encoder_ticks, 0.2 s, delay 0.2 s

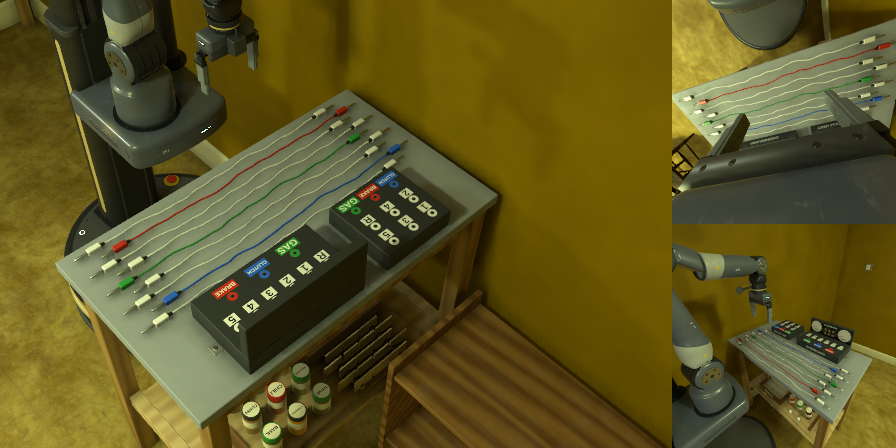R joints -7 1 91 0 88 7, 369 38 1075, 0 0 -100, 0 100 0, 110. Torso joints 421. Base. Camera 1470 -730 2144, -47 46 -75, 68 73 2
1969,2060,3084,2048,3048,2127,110,421,0,0,2048

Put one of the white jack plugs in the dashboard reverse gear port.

2037,2133,3048,2017,3039,1986,67,421,0,0,2048
